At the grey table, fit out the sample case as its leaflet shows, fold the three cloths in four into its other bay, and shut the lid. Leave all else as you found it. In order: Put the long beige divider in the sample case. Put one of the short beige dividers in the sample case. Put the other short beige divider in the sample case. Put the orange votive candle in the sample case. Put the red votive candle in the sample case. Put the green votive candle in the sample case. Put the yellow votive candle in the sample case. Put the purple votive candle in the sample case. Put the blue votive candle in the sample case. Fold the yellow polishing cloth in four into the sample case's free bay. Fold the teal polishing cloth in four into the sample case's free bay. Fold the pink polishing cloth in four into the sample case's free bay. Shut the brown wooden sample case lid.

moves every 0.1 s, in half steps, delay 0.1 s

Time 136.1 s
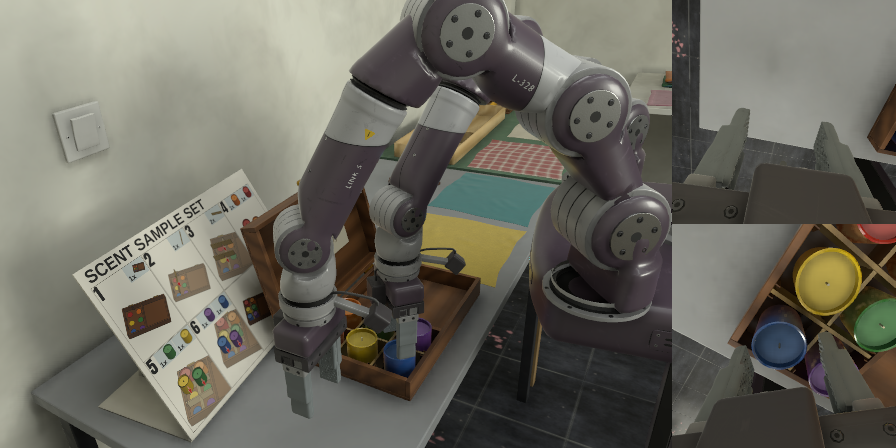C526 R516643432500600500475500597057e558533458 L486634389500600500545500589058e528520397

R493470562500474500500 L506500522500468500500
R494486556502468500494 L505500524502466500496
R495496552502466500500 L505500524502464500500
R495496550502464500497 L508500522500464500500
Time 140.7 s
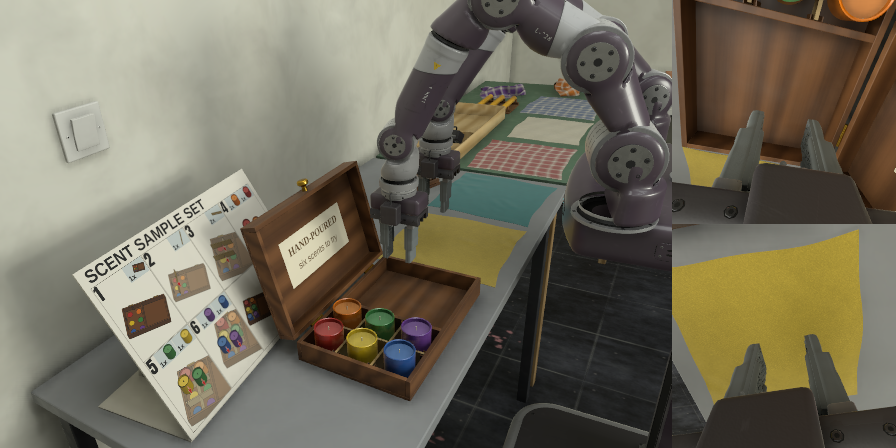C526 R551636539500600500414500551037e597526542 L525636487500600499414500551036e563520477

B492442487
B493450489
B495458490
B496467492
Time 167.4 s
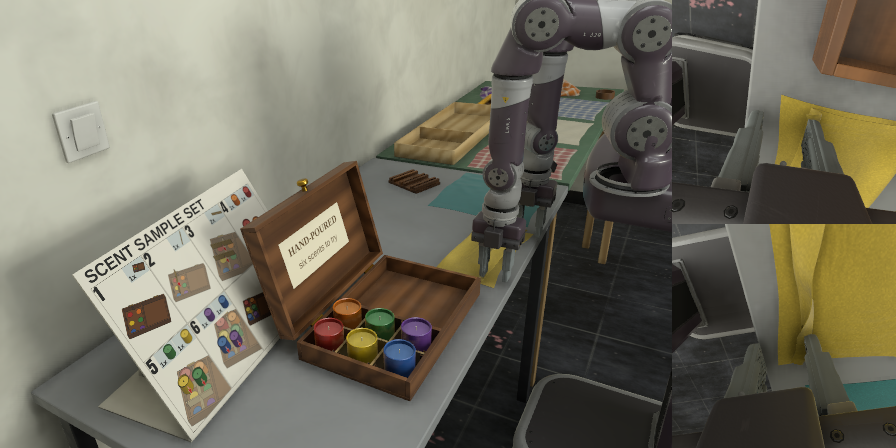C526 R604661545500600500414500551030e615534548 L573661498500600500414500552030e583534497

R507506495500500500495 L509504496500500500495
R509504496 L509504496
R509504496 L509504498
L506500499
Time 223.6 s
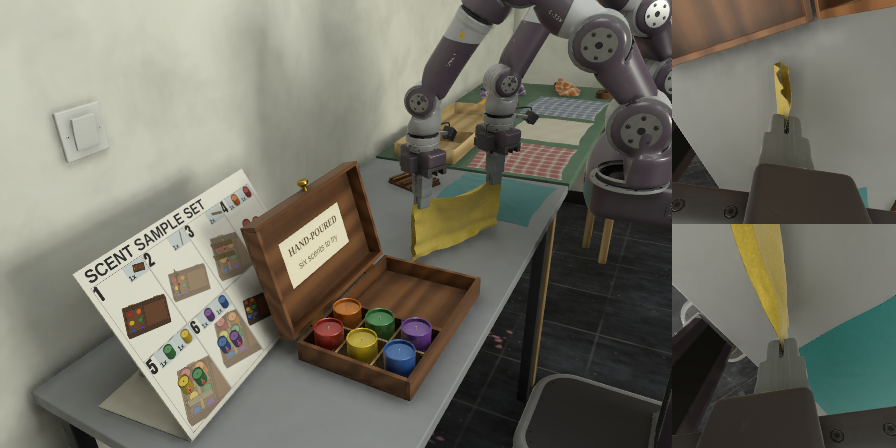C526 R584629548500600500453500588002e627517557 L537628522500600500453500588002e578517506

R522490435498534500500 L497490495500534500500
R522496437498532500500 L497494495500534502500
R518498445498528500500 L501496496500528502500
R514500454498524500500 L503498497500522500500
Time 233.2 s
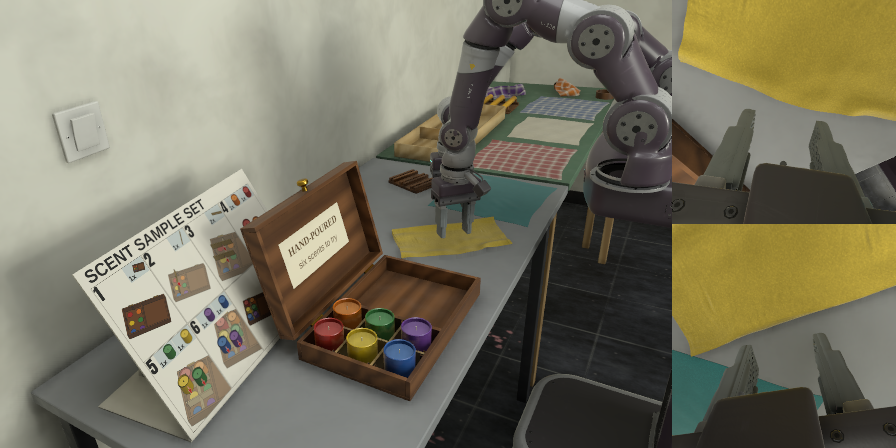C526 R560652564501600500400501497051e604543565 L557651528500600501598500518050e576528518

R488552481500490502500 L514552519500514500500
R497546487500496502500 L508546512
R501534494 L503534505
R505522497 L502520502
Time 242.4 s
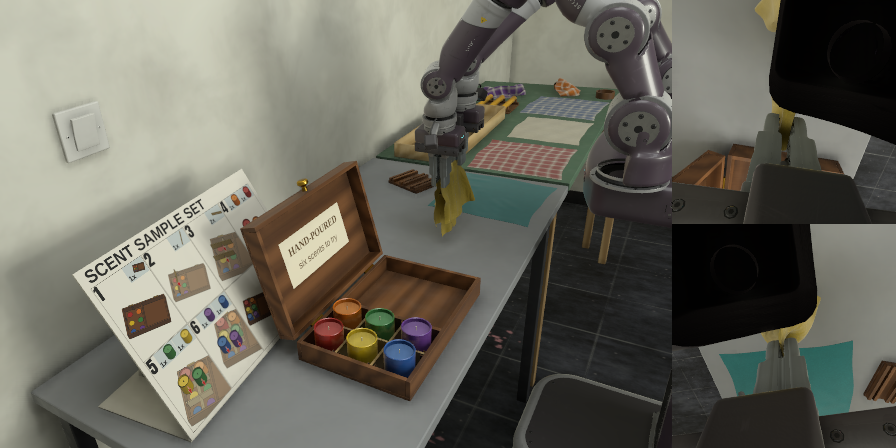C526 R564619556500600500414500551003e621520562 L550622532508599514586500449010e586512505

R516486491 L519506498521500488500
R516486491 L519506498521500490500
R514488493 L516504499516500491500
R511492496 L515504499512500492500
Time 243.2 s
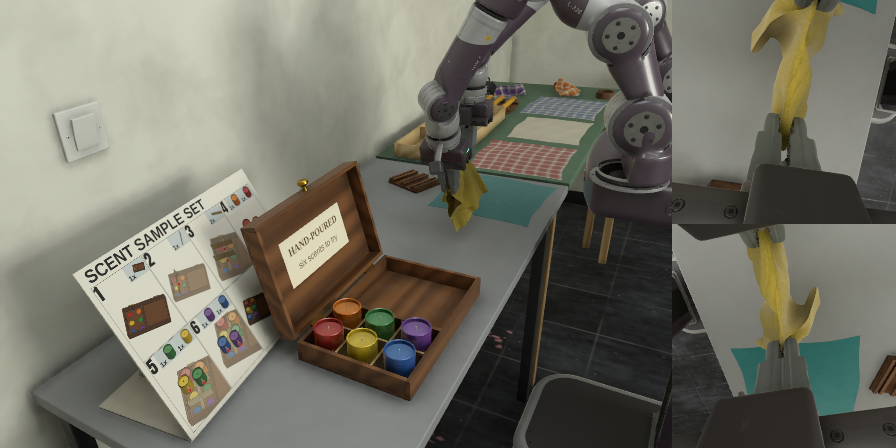C526 R567615554500600500414500551003e624517561 L555625532519592533586500449010e582515501

hold
hold
hold
hold
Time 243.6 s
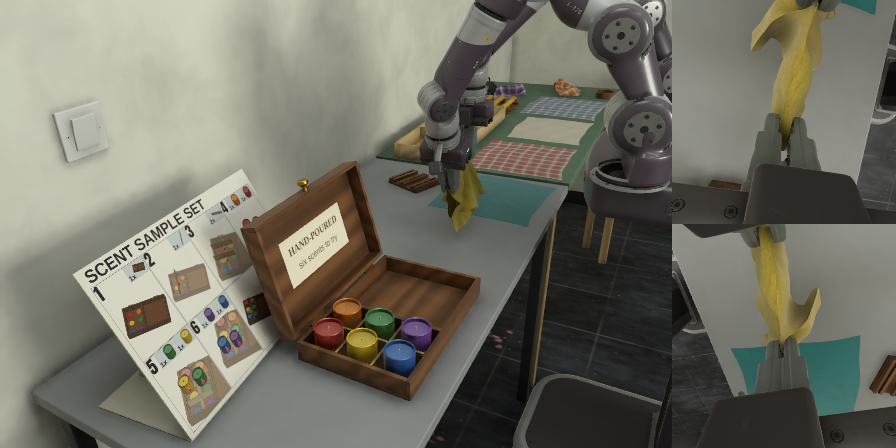C526 R567615554500600500414500551003e624517561 L554625532519592533586500449010e582515501

hold
hold
hold
hold
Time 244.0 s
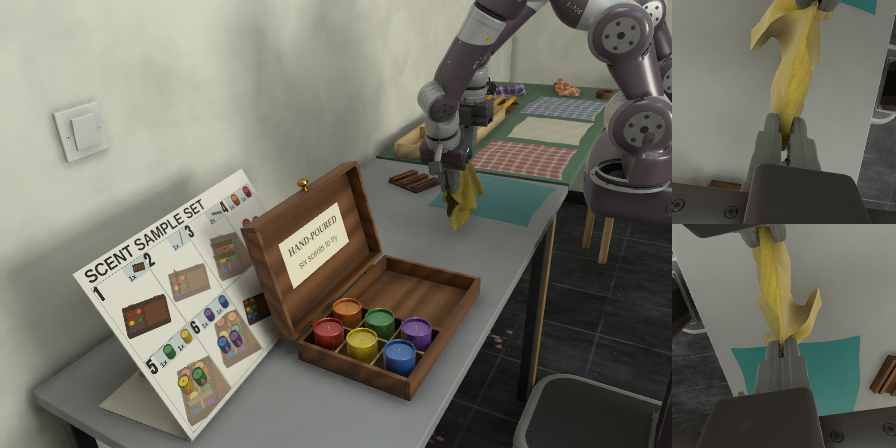C526 R567615554500600500414501551003e624517561 L555625532519592533586500449010e582515501

hold
hold
L505506505505500497500
L507514508510500494500
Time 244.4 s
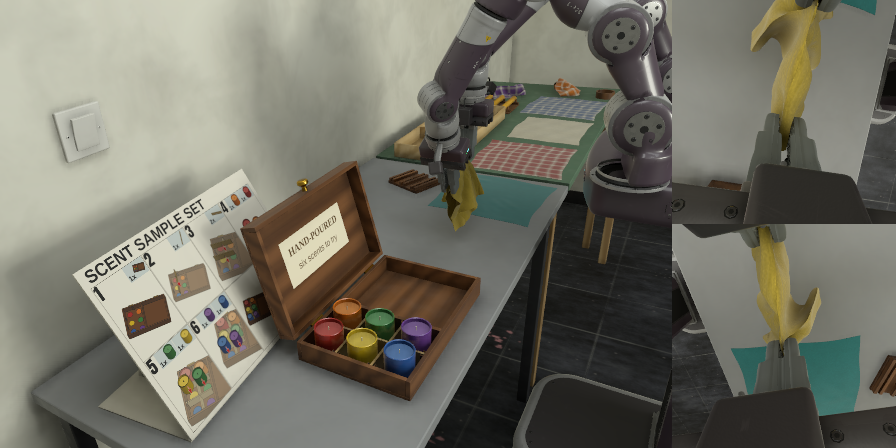C526 R567615554500600500414501551003e624517561 L555625532519592533586500449010e582515501

L506518510511500494500
L506516510513500495500
L508514510511500494500
L509512508509500496512
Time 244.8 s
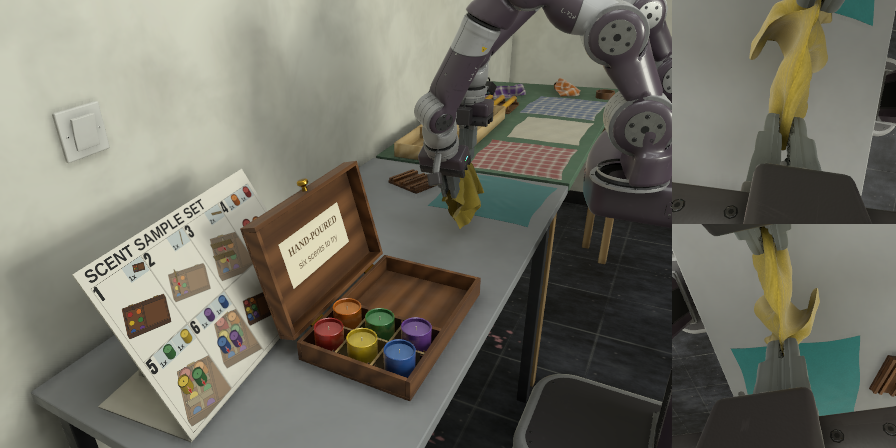C526 R567615554500600500414501551003e624517561 L555628534523589540586500449010e578518501

L507510508505500497500
L507510506502500498503
L509512508
L510516510502500498500
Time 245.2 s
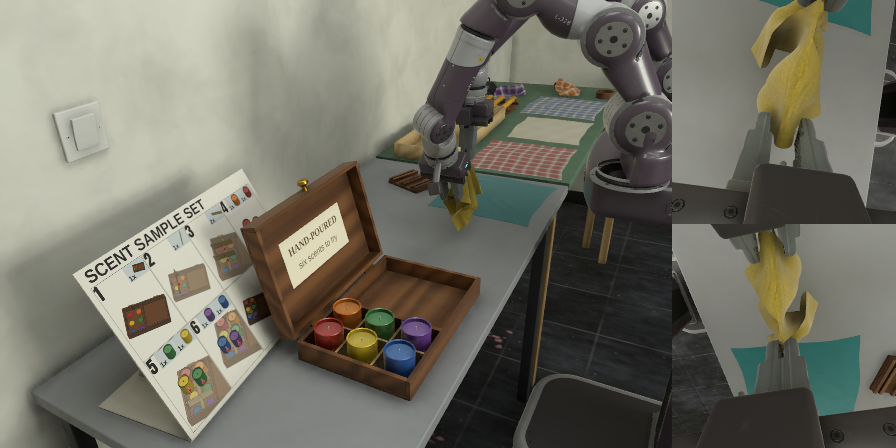C526 R567615554500600500414500551003e624517561 L557631536526586544586500449024e575522501

L510518512504500499500
L508516512504500499500
L507508508
hold
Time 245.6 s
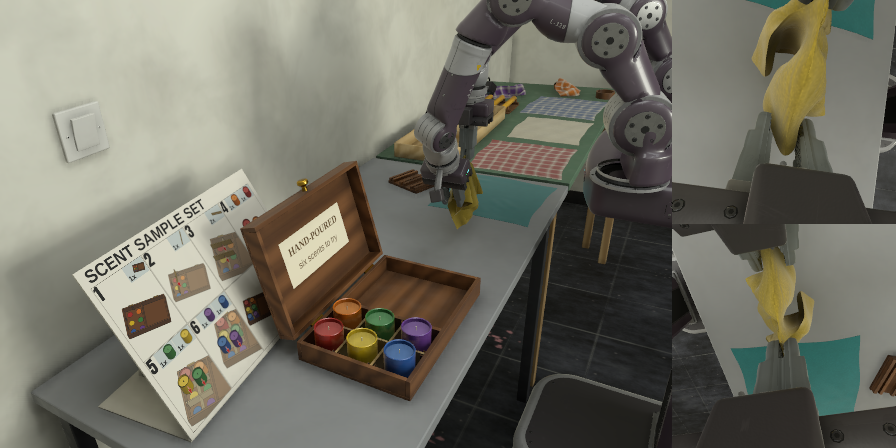C526 R567615554500600500414500551003e624517561 L558635538527585546586500449024e573524502

L504498501
hold
hold
hold
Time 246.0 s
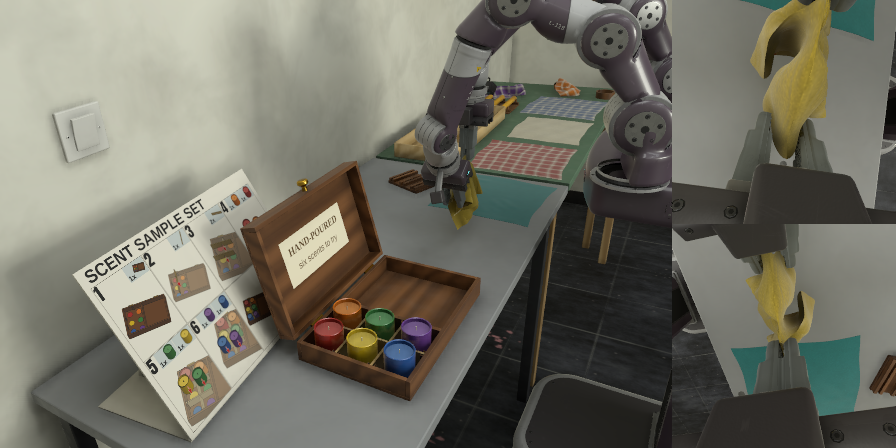C526 R568615554500600500414500551003e624517561 L558635538527585546586500449024e573525503

hold
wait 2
L502498500500500500492
L504500501
L503502503
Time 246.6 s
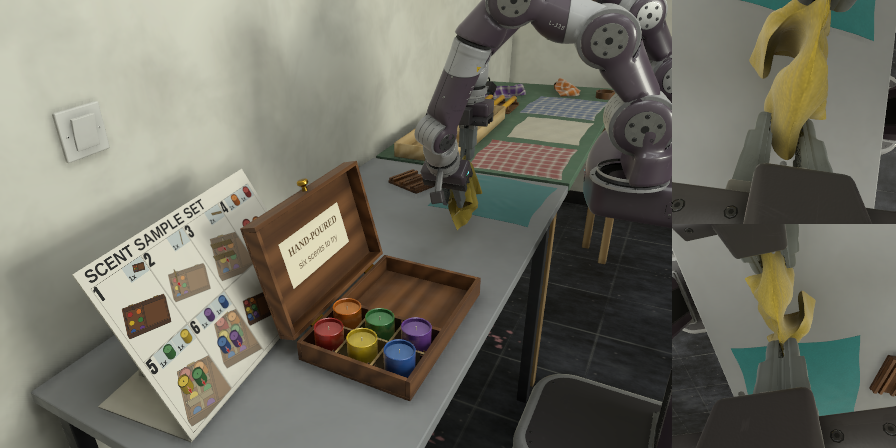C526 R567615554500600500414500551003e624517561 L558635538527585546586500449016e573525503

hold
hold
L502498500500500500492
hold
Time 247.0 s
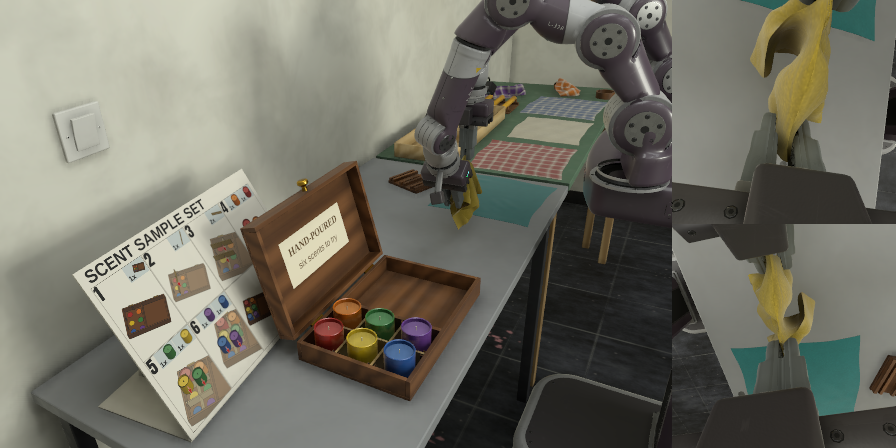C526 R567615554500600500414501551003e624517561 L558636538527585546586500449016e573525503

hold
hold
hold
hold
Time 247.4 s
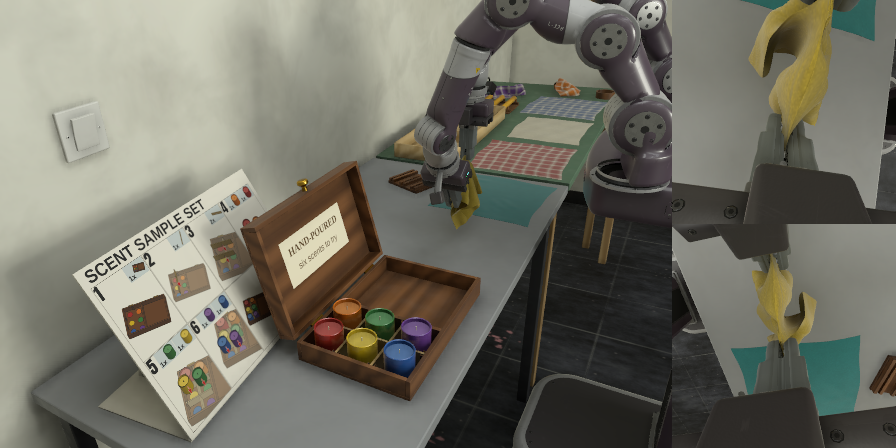C526 R567615554500600500414500551003e624517561 L558636538527585546586500449007e573525503

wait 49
L499488494493500505500
L495478485483500511500
L492472482477500513500
L492472482474500515500
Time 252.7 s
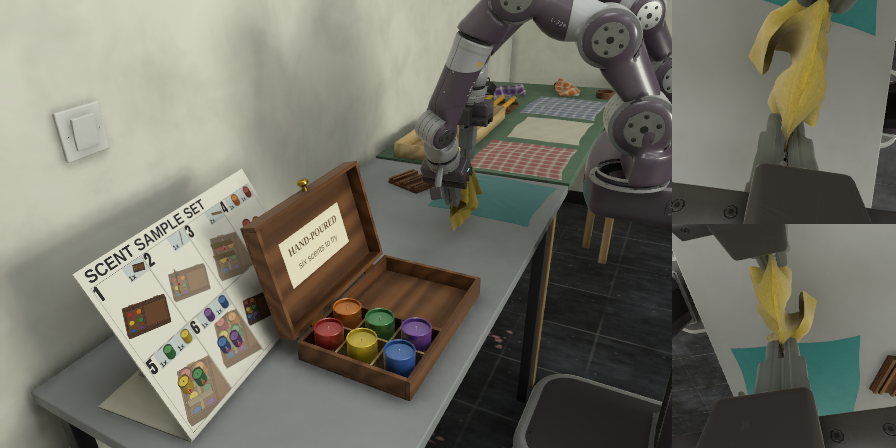C526 R567615554500600500414501551003e624517561 L557633536523589539586500449007e577520503

L492470482474500515500
L492468482476500515500
L493466484477500513500
L495466487475500513500
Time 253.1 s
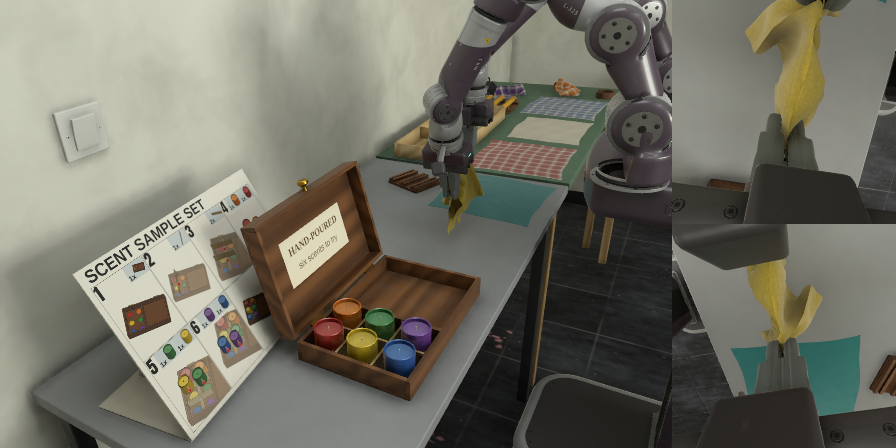C526 R567615554500600500414501551003e624517561 L555628533514596525586500449007e583515504

L496464489474500515500
L498464491476500515500
L499470494481500512500
L499476496484500509500
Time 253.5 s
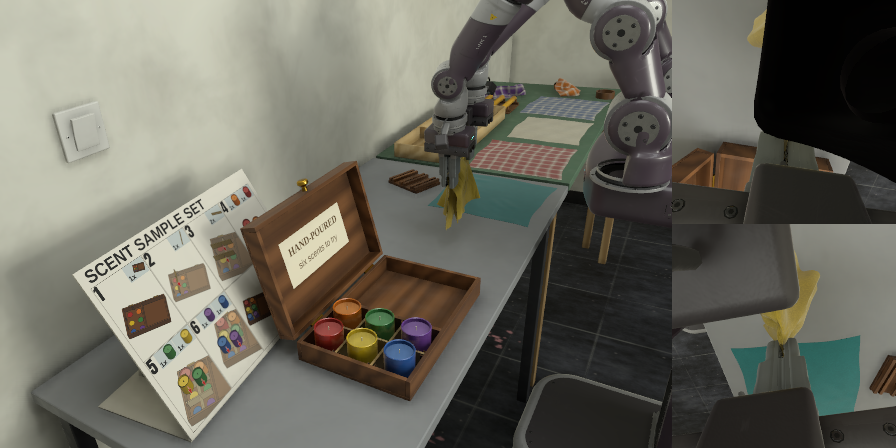C526 R567615554500600500414501551003e624517561 L554621530504600508586500449007e591509506

L498486498
hold
L502498498
hold
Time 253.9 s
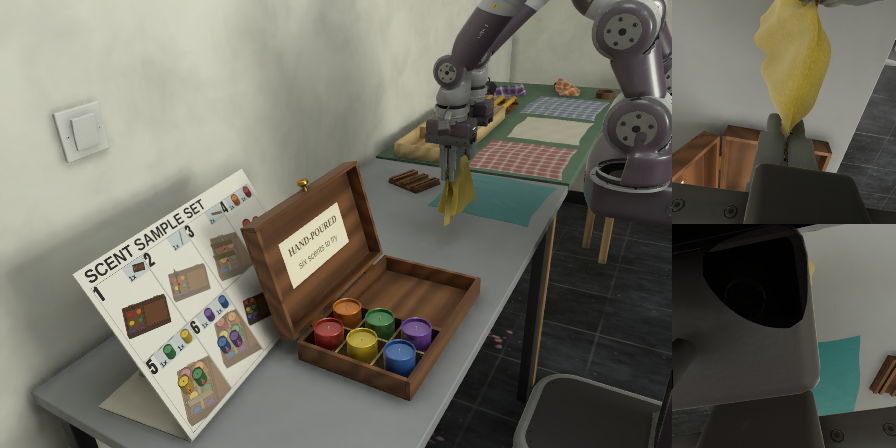C526 R567615554500600499414500551003e624517561 L553618530500600501586500449007e593508506

hold
hold
hold
hold
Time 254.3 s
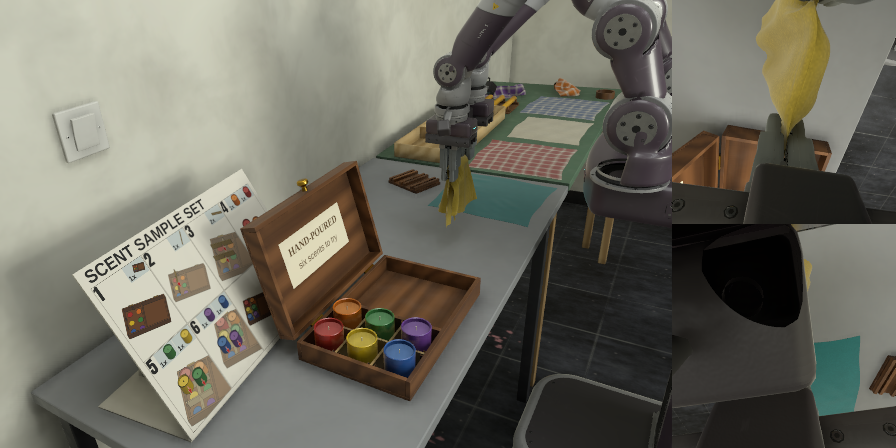C526 R567615554500600499414500551003e624517561 L553618529500600501586500449007e593508506

hold
hold
hold
hold
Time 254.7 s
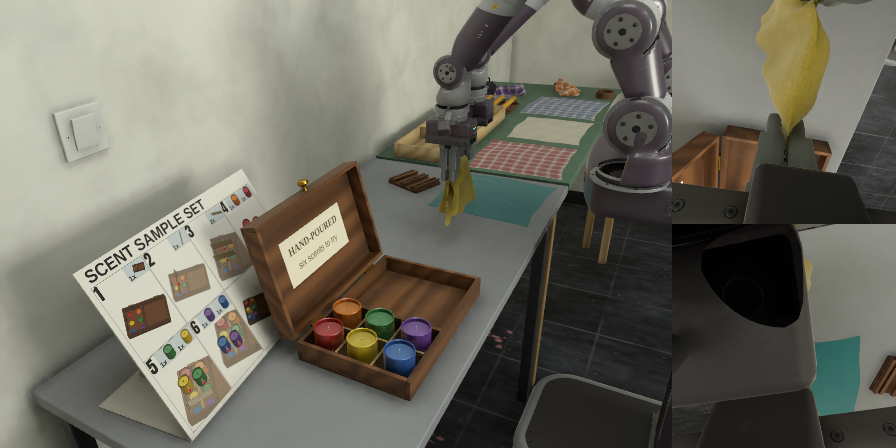C526 R567615554500600499414500551003e624517561 L553618529500600501586500449007e593508506

B500503500
B500511500
B500523500
B499535500
B499546499
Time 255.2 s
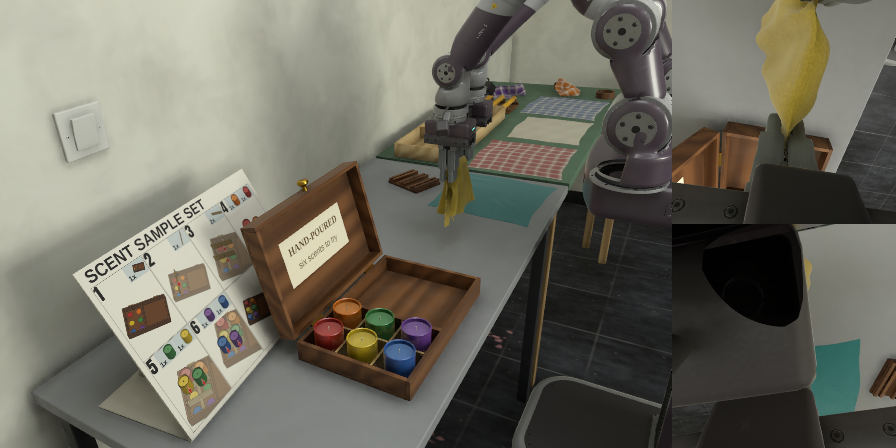C526 R566615551500600499414500551003e621517557 L551618527500600500586500449007e591508502

B499555499
B499561499
B499565500
B499567500
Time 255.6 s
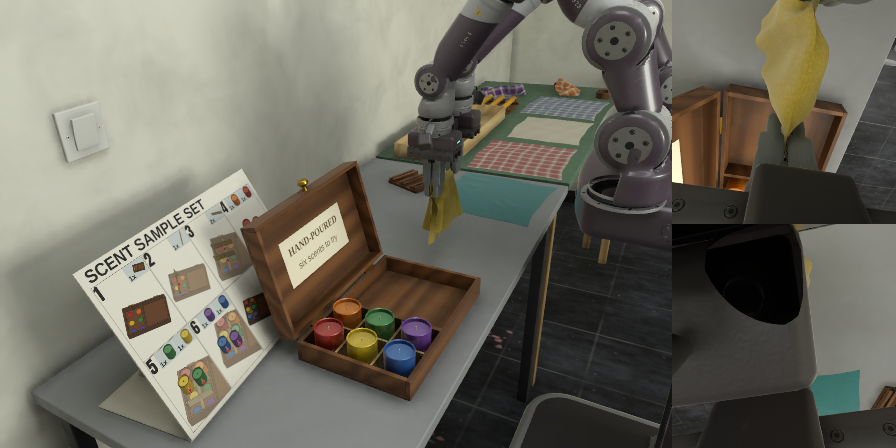C526 R554615532500600499414500551003e610517538 L540618507500600501586500448007e580508484

B499566500
B499563499
B499558499
B500550499
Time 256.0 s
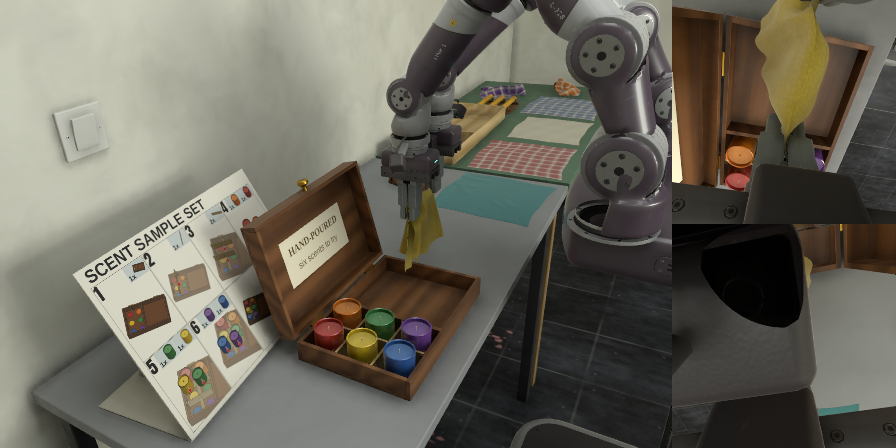C526 R540615508500600500414500551003e596517515 L525618483501600501586500448007e566508460

B500540500
B500529500
B499517500
hold
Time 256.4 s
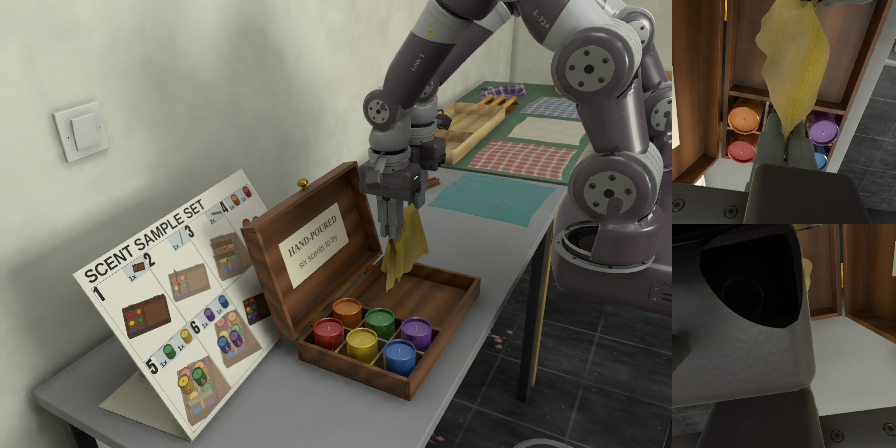C526 R530615493500600500414501552003e587517500 L516618468501600501586500448007e556508445

hold
hold
hold
hold
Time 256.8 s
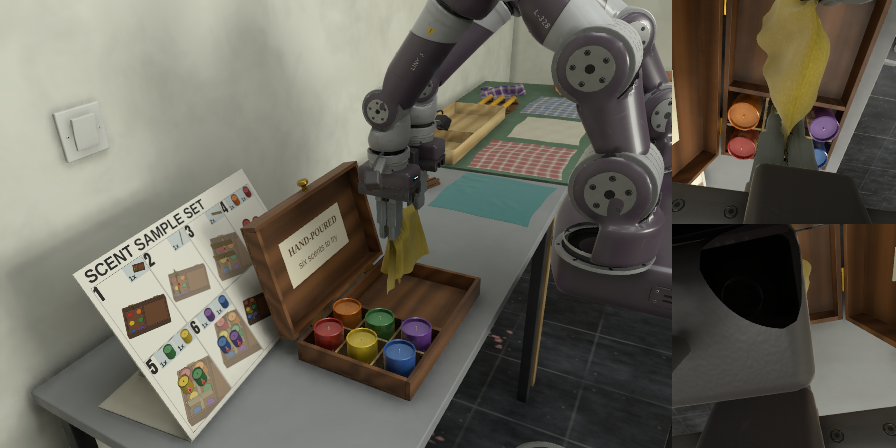C526 R531615492500600499414500552003e587517498 L516618468500600501586500448007e556508444

hold
hold
hold
hold
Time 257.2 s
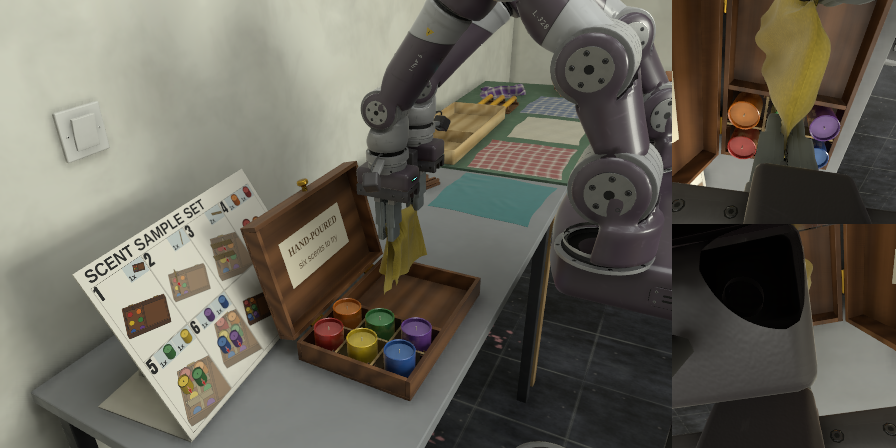C526 R530615491500600500414500551003e587517498 L516618467500600501586500448007e556508444

hold
hold
hold
hold
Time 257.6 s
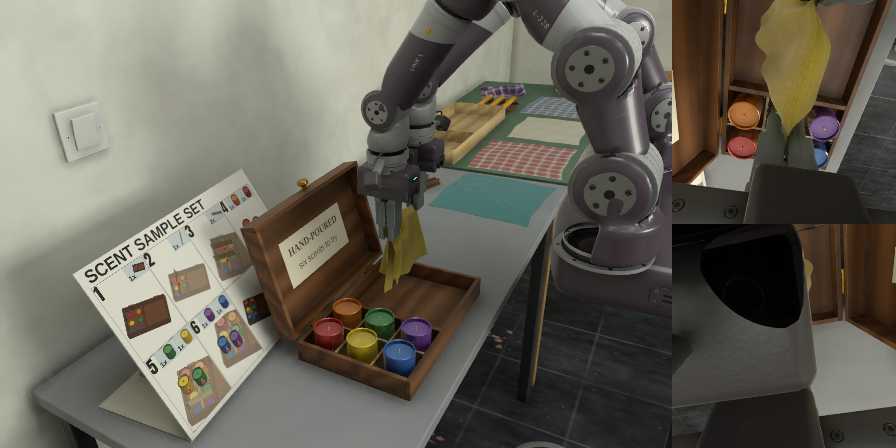C526 R530615492500600499414500551003e587517498 L516618467500600501586500448007e556508444

hold
hold
R490508508 L490508508
R478516518 L478516518
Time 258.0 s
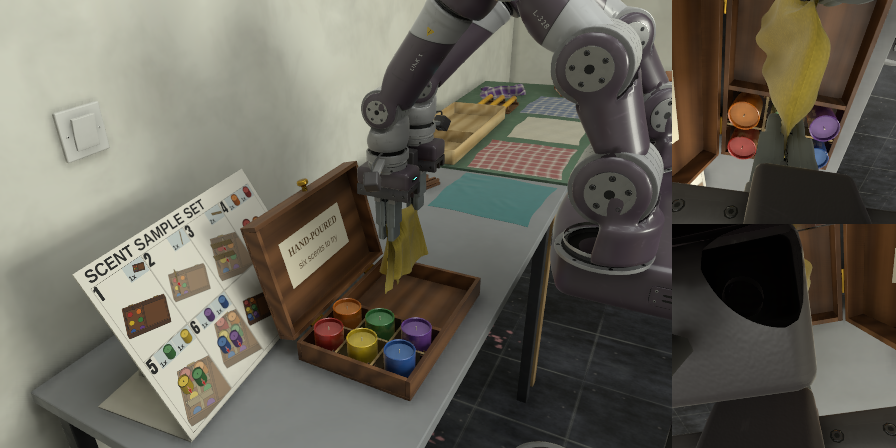C526 R530615492500600499414500552003e587517498 L516618467500600501586500448007e556508444

R468524526 L468524524
R465526527 L463526527
R467526528 L466524525
R470524524 L471522522
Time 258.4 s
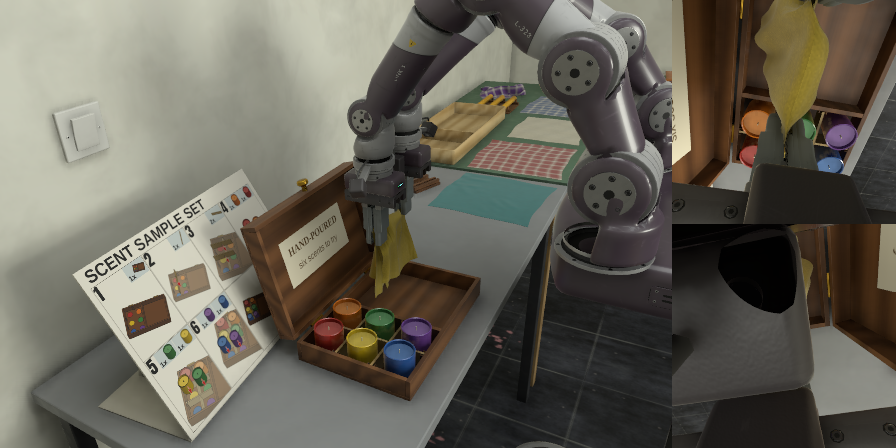C526 R524620496501600499414501552003e581522500 L509623472501600501586500448007e549513448

R478518518 L480516518
R485514513 L487512514
R497518505 L497518505
R506526499 L504526499
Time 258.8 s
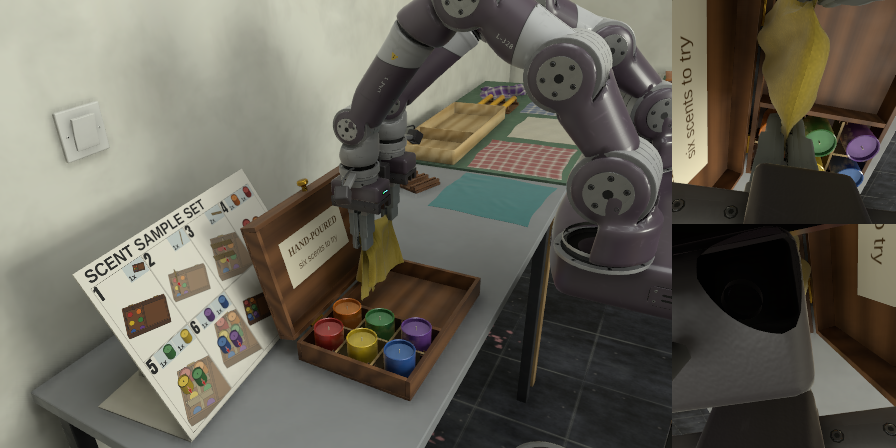C526 R518624500501600499414501552003e576528502 L504627476501600501586500448007e544518451

R516536493 L514534491
R523540489 L523538487
R530540484 L530538484
R535538481 L533536480
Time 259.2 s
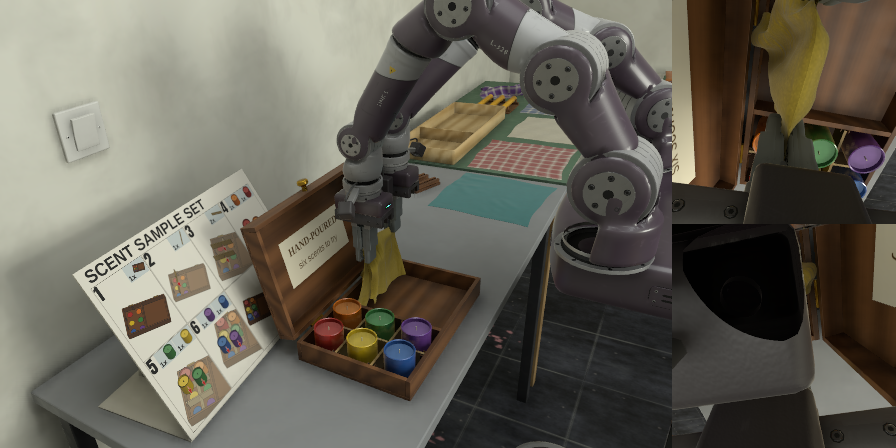C526 R521633498500600500414501551003e575530501 L507635474501600501586500448007e542521453

R535536481 L535534479500498500500
R535534481 L535534479
R535534481 L535534479
R537536481 L535534481
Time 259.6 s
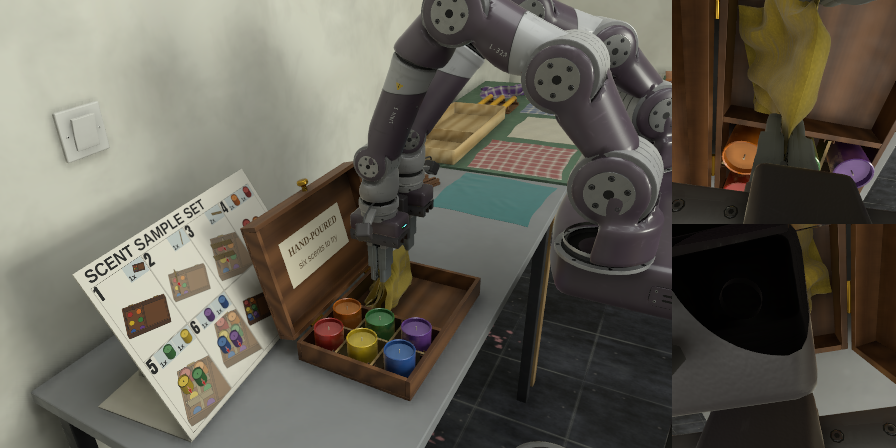C526 R527640495500600500414500551003e575531499 L513642470501600501586500449007e541523453

R535538481 L535534481
R535538481 L533534480
R535538481 L533532480
R535538481 L533532480
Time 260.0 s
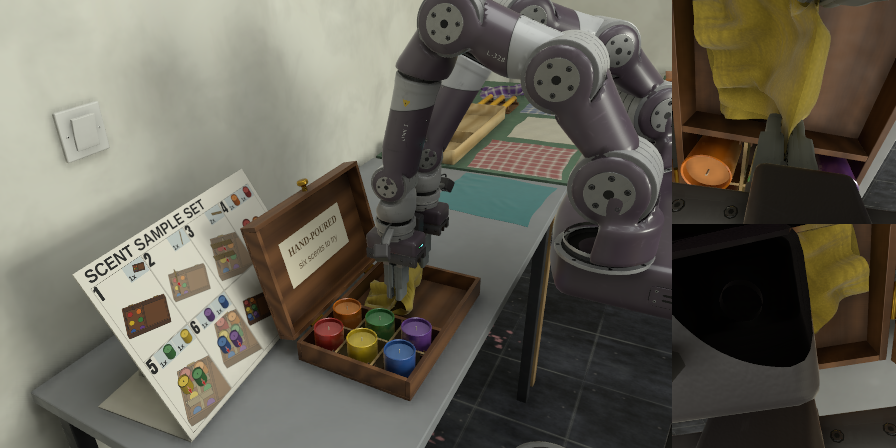C526 R535649490500600500414500552003e574534495 L520651466501600501586500449007e539527454

R534536483 L533532480
R530534484 L530530482
R525528487 L526522485
R520520492 L519516490
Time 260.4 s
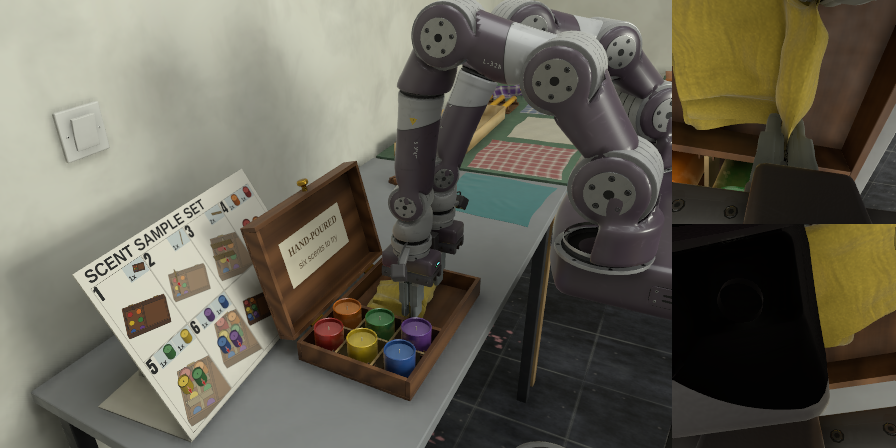C526 R541657486500600500414500552003e573537492 L527658462501600501586500449007e538532455

R513510497 L511508494
hold
hold
hold
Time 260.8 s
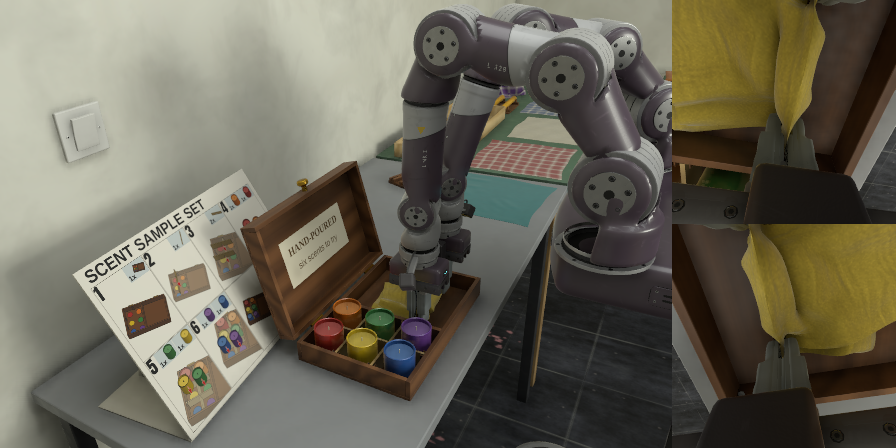C526 R543659486500600500414500552003e573538491 L528659461501600501586500449007e539533454

L502498500
R502488498 L502488500
R504472499498500498500 L504472501498500500500
R506452501 L506454499497500497500
R506438501497500495500 L506442499497500495500
